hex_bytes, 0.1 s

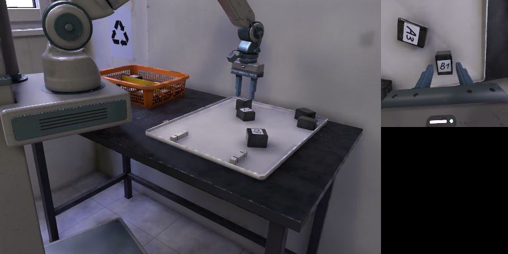R 210 316 1091, 0 100 0, -70 0 71, 49. Base. Camera 379, 1 38 92, 100 -3 0

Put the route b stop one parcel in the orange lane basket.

7F68058498008008008D0800800800
